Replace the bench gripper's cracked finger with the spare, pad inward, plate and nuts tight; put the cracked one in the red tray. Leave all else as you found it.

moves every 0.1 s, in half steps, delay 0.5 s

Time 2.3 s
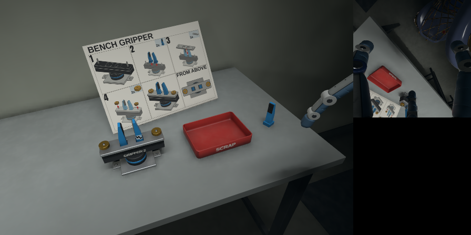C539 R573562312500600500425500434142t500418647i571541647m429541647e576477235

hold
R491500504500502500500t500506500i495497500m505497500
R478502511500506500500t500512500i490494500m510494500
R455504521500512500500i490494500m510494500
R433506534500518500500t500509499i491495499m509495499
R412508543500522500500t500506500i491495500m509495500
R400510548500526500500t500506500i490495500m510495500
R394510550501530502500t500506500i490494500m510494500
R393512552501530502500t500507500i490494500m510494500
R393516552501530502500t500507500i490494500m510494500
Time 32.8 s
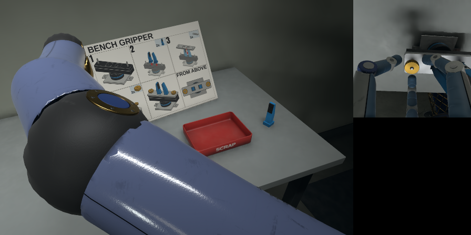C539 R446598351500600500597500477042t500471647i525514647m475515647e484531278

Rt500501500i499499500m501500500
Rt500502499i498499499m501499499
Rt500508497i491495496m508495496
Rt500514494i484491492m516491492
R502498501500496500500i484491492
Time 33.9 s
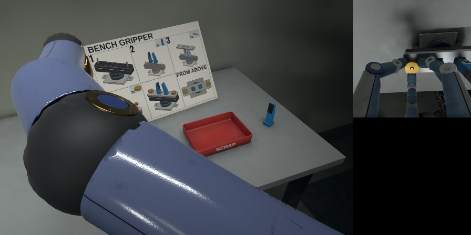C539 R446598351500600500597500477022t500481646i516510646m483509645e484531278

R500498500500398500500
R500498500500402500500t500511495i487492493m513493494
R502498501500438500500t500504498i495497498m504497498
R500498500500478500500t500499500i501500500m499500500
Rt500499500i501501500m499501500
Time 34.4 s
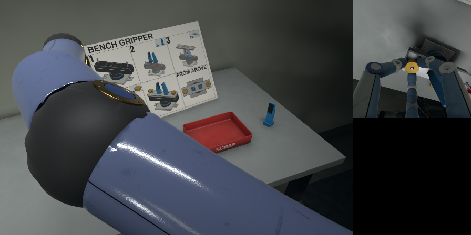C539 R446598351500600500594500535022t500481646i516509646m484509645e485529279

Rt500498500i501501500m499501500
R500500500500500500500t500498500i502501500m498501500
Rt500494500i505503500m495503500
Rt500491500i508504500m492505500
Ri507504500
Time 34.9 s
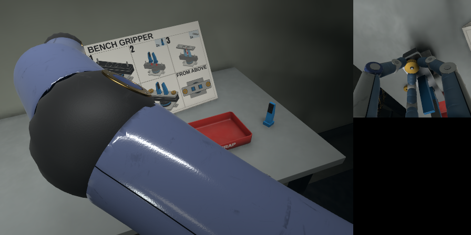C539 R446598351500600500568500573027t500478647i518511646m481510646e486527280

hold
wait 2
R502498499
R505498491
R506498485
R503500488
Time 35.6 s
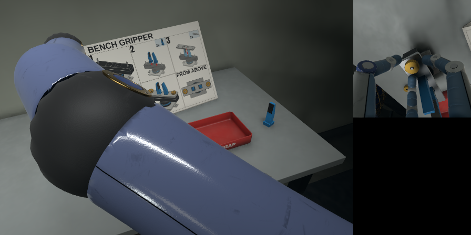C539 R446598351500600500568500573045t500469646i526515646m473515646e486527280

R501500496
hold
hold
R493498486
R489500472
R489500464m500500501
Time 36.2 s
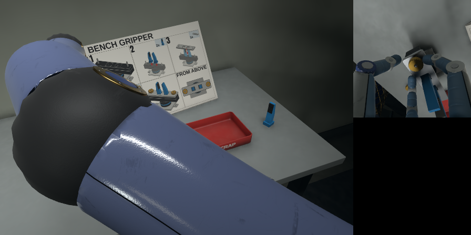C539 R447598349500600500568500573046t500469646i527515646m473515646e485525277

R497500466
R508500469i493495499
R517498474i489496498
R525498482i487497498e498486477
R529500493
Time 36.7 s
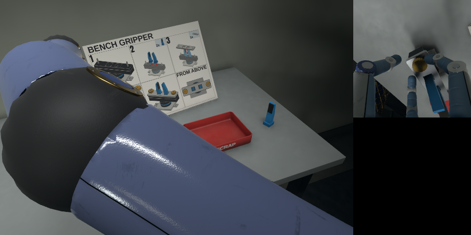C539 R445598345500600501568500573050t500469646i532519647m473515646e484524273

R527500507i493502499
R523502516
R516502525i500507501
R507502529i503509502
R496502530i506510503
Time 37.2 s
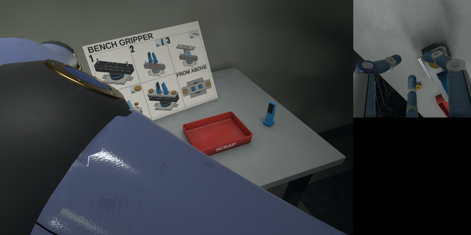C539 R448598339500600501568500574044t500469646i527510646m473515647e484519266

R485504527i510509504
R476504519i512508504
R473504507i515504504
R472500495i513499503
R477500484i508496501
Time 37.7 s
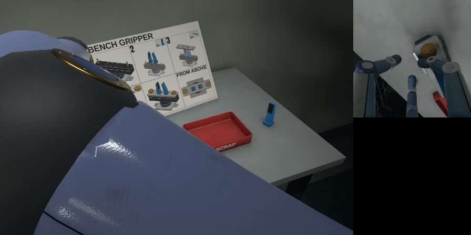C539 R452598344500600500568500573039t500469646i516513643m473515647e485520271

R488500476i502497500
R495500472i499494499
R507500473i495493499
R515500473i491491498
R525500482i487493498
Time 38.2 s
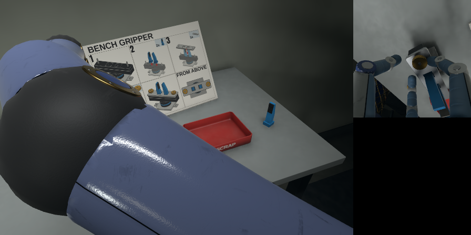C539 R446598346500600500568499573051t500469646i531523648m473515647e484524274

R529500493i485494497
R529498508i487499498
R526500517i490504499
R518500525i494507500
R508502531i500507501
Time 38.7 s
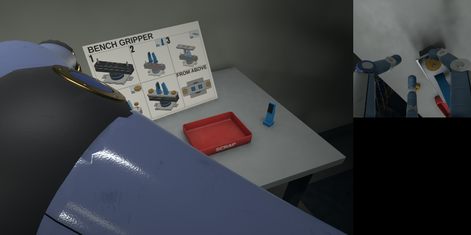C539 R446598339500600501568500574053t500469646i538515648m473515647e484520267

R496504532i504509502
R486504527i509509504
R478504519i513508505
R473504509i516508506
R470504496i517505505
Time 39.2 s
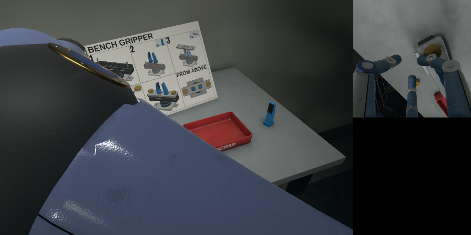C539 R452598342500600500568500574038t500469646i518509643m473515647e486519270

R475502485i514500503e492510492
R486500476i508496501e491500479
R495500472i502493500
R508500471i498491499
R515500473i493488498
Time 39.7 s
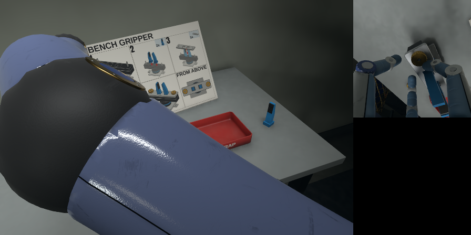C539 R448598347500600500568499573048t500469646i522525646m473515647e485524275

R524500481i488488498
R529500493i484490497
R531498506i485494497
R526500517i490500498
R518502527i493504500
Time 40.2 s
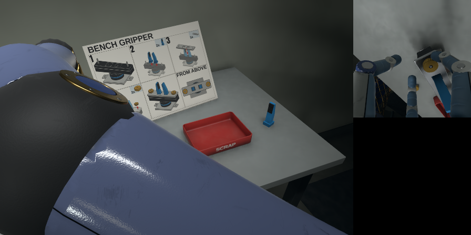C539 R446598341500600501568500573057t500469646i542521649m473515647e484521268

R508502531i498508502
R498502532i503511504
R488504530i509513505
R480504522i514516506
R474504512i521515508
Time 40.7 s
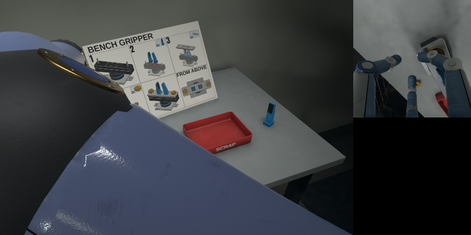C539 R451598340500600500567500574041t500469646i523502643m473515647e485519268

R471504501i526515508
R472506488i530509508
R479510476i528502506
R491504471i516495502
R508498471i506494501
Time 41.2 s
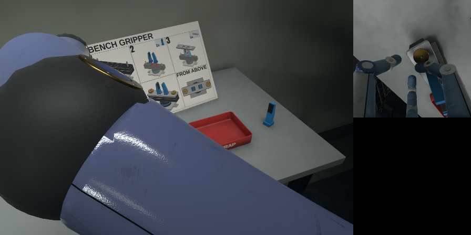C539 R450597346500600500568499573036t500469646i506515640m473515647e485523274

R514500477i499491500
R523500483i493489499e500486477
R527500491i485488499
R528500503i480488498
R527500514i473492497
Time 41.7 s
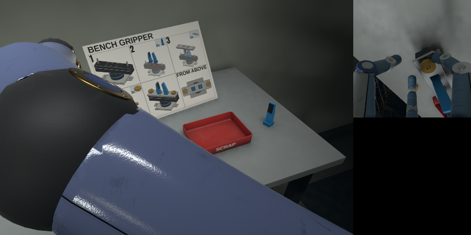C539 R445598342500600501568499573059t500469646i542528649m473515647e484522270

R522498525i470496496
R517498529i470503496
R508500533i473510497
R500500533i479517499
R489502532i489522503
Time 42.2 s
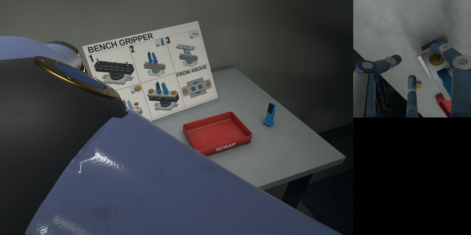C539 R449598340499600501567500574059t500469646i550508647m473515647e485519267

R480504530i503522507
R484504521i512523510
Ri518520510
Ri522523511
Ri527523511
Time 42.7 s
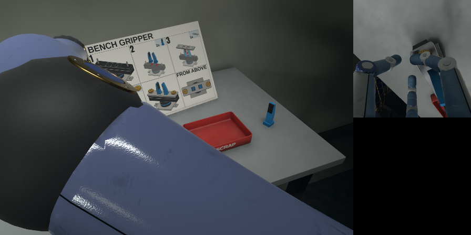C539 R450597345500600500567500574032t500469646i509498636m473515647e485523274

R501510504i530523511
R500508500i534522511
R499502498i537521511
R500484500i540521510
R501474504i538517507
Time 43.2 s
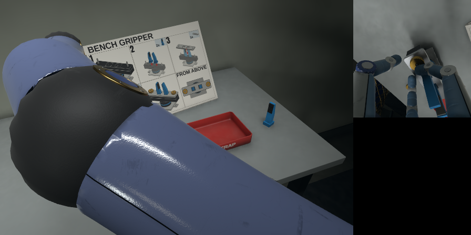C539 R447597348500600500568500574035t500469646i506513638m473515647e486525277

R502478509i514499501
R501486511i488484498
R500498508i481481497
R499504504i484487497
R502516501
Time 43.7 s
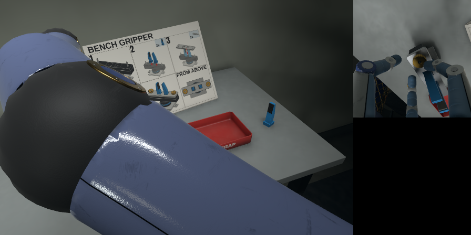C539 R447594347500600501568499573058t500469646i537532650m473515647e486523276

R502530501
R500532500
R500522500i499499500
R500510500
hold
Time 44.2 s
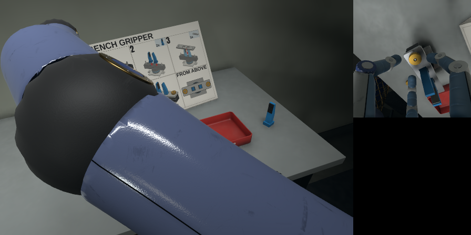C539 R447592349500600500568500573048t500469646i529517647m473515647e487524278

hold
hold
R494500484
R489500470e489494472
R491498464
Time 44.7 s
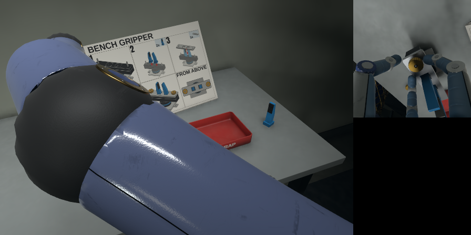C539 R447598349500600500568500573046t500469646i527516647m473515647e486525278

R497500466
R506500469i492494498
R515500473i489495498
R525500484i486496497
R531500494i490499498
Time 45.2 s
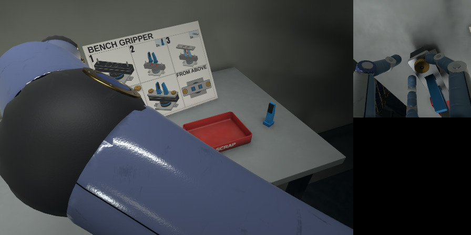C539 R445598345500600501568500573051t500469646i533520648m473515647e484524273

R529500508i494502499
R523500516i499505501
R514502524i502508502
R504502530i505509503
R494502530i509509504
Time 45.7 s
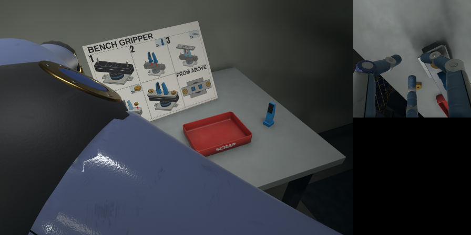C539 R449598339499600501568500574042t500469646i524508644m473515647e484519267

R485504527i511506504
R475502522i510505503
R473502522t500503500i502495501m503498500
R480498520t500505500i501495499m504498499
R491496518t500501500i498494499m502499500
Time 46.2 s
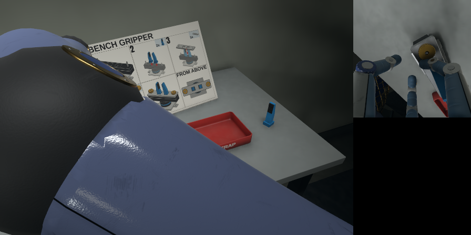C539 R452598345500600500568500573042t500469646i519517645m473515647e486520272

R497496512t500505499i492493497m507496498
Rt500501500i498498500m502499500
Rt500503499i496497499m504498499
Rt500508497i491495496m510494496
Rt500502501i499499501m501499501
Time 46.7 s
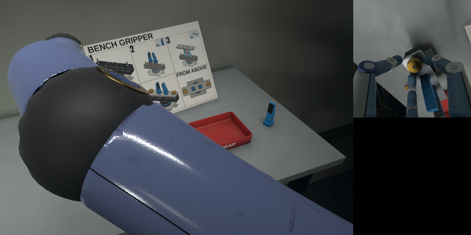C539 R447598350500600500568500573041t500473646i526516647m476514646e486526279

R499500502t500505501i496497501m504498501
Rt500498501i501501501m499501501
Rt500507497i491495496m510495496
Rt500512495i485491492m516491492
Rt500507497i491495496m510494495
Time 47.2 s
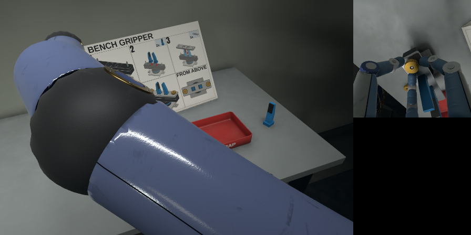C539 R446598351500600500568500573025t500479645i518511644m483510645e486527280

Rt500508497i491495496m511494495
Ri490494495m512493494
Rt500509496i489494495
R500498500
R500496500m513493493
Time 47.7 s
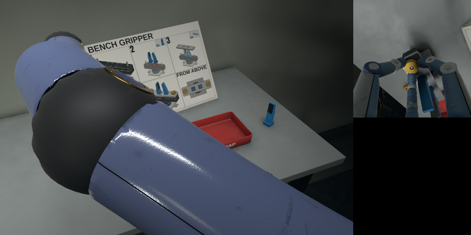C539 R446598351500600500568500573022t500480645i516509645m484509645e486527280

R500494500t500510496i488493494
R500492500m514492493
hold
Ri487493493
Rt500511495m515492492
Ri486492493
R500498500m516491492
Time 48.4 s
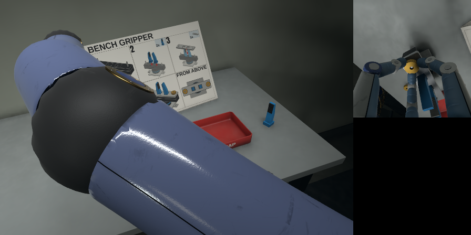C539 R446597351500600500568500573022t500480645i516509645m484509645e486526280

R500490500t500512495
R500478500500502500500i485492492m516491491
R501466498500512500500
R505460491500524500500t500512494i484491491m517490490
R514472471500536500500e494474461
R524490448500548500500e487466432
R535508424500566500500e485460407
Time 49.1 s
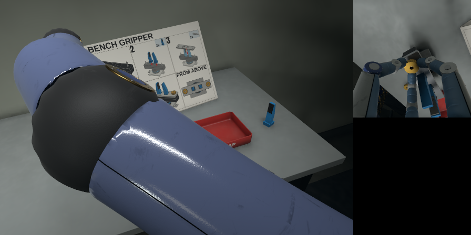C539 R446595351500600500568500573022t500480645i516509645m484509646e487526280

R541526409500574500500
R538550419499550498500
R528574441
R515594469
R506598487
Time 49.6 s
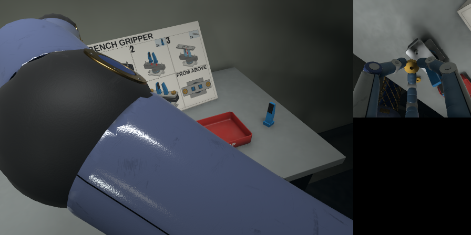C539 R450589343500600501588500548022t500480645i516509645m484509646e485518267

R502580499e480540505
R502554501
R500526500
R500508500
hold
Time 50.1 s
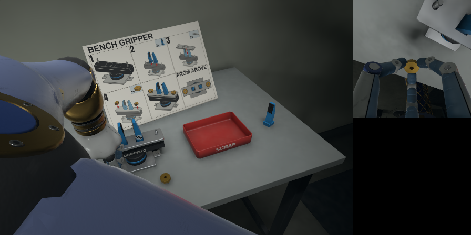C539 R456607328500600500598500521022t500480645i516509645m484509646e482519255

hold
hold
R500504500
R500508500
R500510500
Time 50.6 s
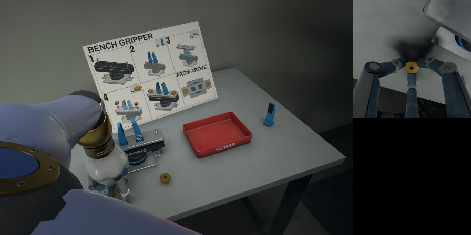C539 R457617328501600500598500521022t500480645i516509645m484509646e480523256

R500510500t500509496i488493494m513493493
R500500500t500503499i496498498m505497498
R500498500t500499500i501500500m499500500
Rt500499500i501501500m499501500
Rt500498500i501501500m499501500
Rt500498500i502501500m498501500
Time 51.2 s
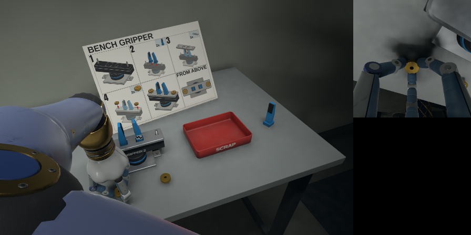C539 R457619328500600500598500521022t500480645i516509645m484509645e479524257

Rt500494500i505503500m493504500
Rt500493501i506504501m492504501
R500496500t500495501i506503501
R500494500
Rt500499500
R500498500
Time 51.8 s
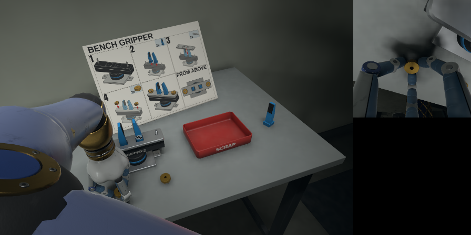C539 R457619328500600500598500521029t500476646i519511645m481511646e480524257

Rm500501500
Ri501501500
R500498500t500498500i502501500m498501500
R500486500t500493500i507504500m493504499
R500468500t500487500i511507500m489506499
R500438500500482500500t500483500i515509500m485508500
R500412500500458500500
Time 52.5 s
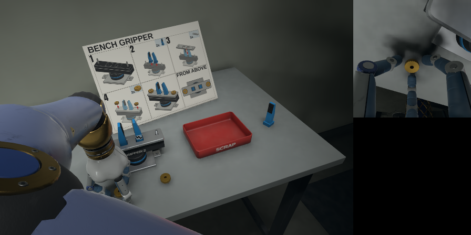C539 R456618328500600500598500521042t500471646i525514646m475515647e480523256

R502392501500436500500i507504500
R501382504500418500500m497502500e539440502
R503390519500416500500e537454518
R507408537499422498500e532470535
R511434561499424498500e523490560
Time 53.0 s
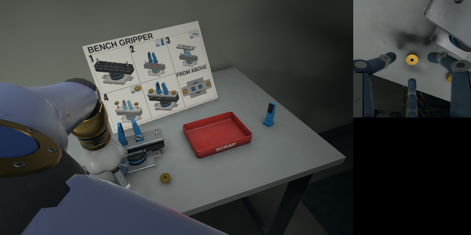C539 R456606328500600500594500535074t500454646i539523646m461522647e483516255

R513456582500424500500e519506577
R517478598500422500500e515524591
R520494605500422500500
R516518587499428502500
R509540558499440502500
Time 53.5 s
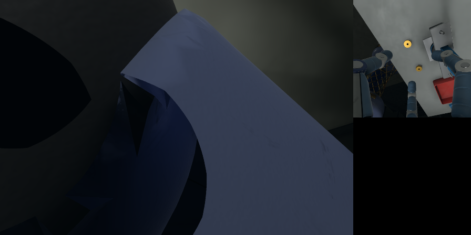C539 R458580335500600500547499588080t500452646i541524646m458524647e492505262

R505564528500458500500
R501582511502476501500
R500576500501488502500
R501554498
R500528500
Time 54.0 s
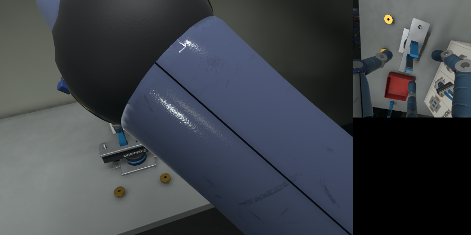C539 R462581358500600500482500598080t500452646i541524646m458524647e496514284

R500510500
hold
hold
R500508500t500502500i499499500m502499500
R502518501t500501500
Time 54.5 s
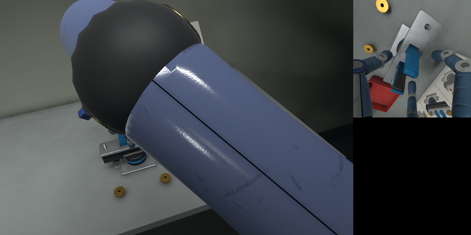C539 R462597359500600500470500595080t500452646i541524646m458524647e494518286

R502522501t500505500i493496500m507496500
R500520500t500502500i498499500m502499500
R500512500t500503500i497498500m504498500
R500504500t500509499i490494498m511494498e491508495
Rt500502500i497498500m503498500e493506496
